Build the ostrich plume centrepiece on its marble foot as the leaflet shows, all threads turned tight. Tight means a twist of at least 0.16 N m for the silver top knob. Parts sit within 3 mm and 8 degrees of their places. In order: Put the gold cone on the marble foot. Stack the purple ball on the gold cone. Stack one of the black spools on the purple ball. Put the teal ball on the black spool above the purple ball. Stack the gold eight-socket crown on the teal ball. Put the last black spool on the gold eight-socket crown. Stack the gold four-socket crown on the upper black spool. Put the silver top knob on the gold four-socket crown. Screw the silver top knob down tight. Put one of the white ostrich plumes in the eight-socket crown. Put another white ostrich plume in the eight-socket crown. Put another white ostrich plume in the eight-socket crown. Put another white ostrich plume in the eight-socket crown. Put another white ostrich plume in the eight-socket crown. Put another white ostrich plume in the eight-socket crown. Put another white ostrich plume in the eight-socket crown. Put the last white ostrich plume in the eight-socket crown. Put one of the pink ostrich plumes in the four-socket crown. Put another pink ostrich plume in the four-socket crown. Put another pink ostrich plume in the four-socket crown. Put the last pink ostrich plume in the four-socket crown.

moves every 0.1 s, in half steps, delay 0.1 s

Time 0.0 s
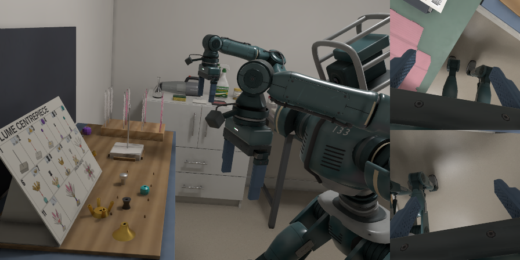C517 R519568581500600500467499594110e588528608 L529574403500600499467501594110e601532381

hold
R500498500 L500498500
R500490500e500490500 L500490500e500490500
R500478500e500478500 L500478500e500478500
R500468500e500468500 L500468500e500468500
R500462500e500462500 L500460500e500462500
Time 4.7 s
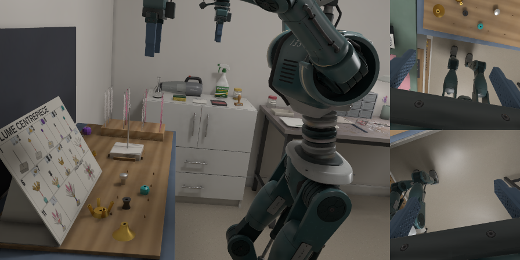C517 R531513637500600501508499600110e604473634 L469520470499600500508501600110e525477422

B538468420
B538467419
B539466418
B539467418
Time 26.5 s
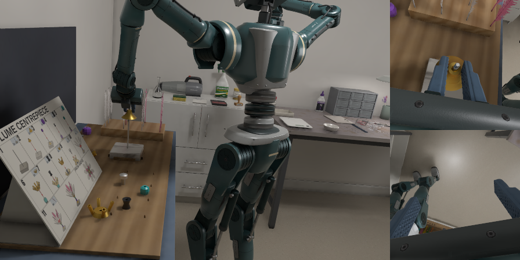C517 R606513710500600501575499566110e657473657 L445592573499570571600499502021e459487502

L500570497
L499570499
L500568500
L500568500
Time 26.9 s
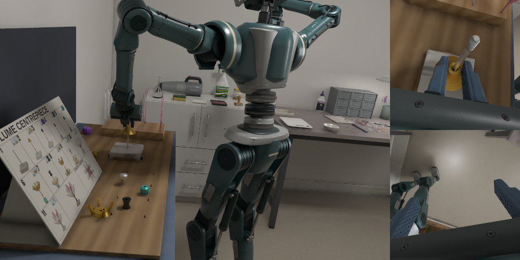C517 R606513710500600501575499566110e657473657 L445605573499570571600499502021e457500499

L499560501
L499550501
L500532500
L500516500
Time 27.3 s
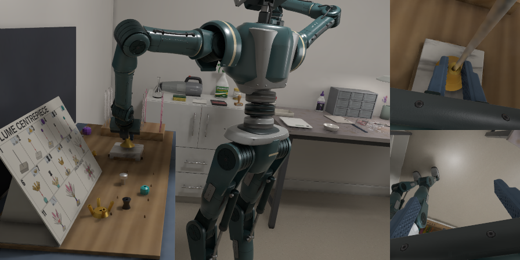C517 R606513710500600501575499566110e657473657 L445618573499570571600499502021e457515496

L500506500
hold
hold
L500502500500500500514
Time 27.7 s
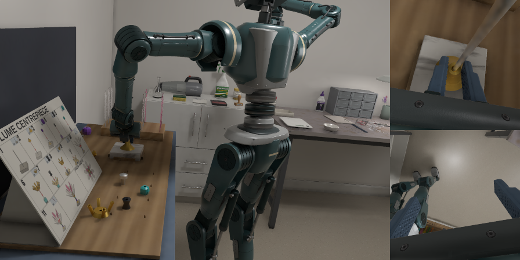C517 R606513710500600501575499566110e657473657 L445620573499570571600499502021e457518495

hold
hold
hold
hold
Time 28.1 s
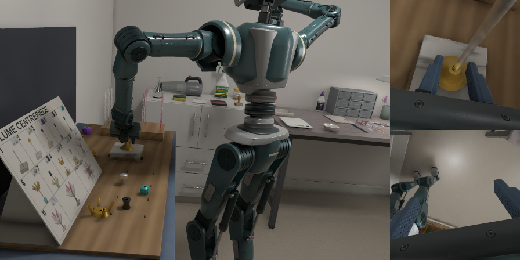C517 R606513710500600501575499566110e657473657 L445621573499570571600499502035e457518495

hold
L500490489
L499478476500500500530
L480466466506494503500
L456462462510488504500
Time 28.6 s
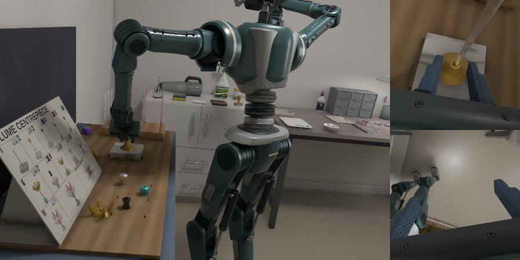C517 R606513710500600501575499566110e657473657 L444616568497569572600500504045e456511497

L419470478514482506500
L394484504517480506500
L392496531516482504500
L404502548511486500500
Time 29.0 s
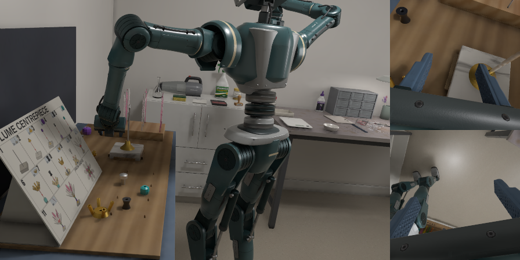C517 R606513710500600501575499566110e657473657 L424612568485561578598502517065e457514496

L419506555508488500500
L432510559506490500500
L439514569504492499500
L442516580503494497500
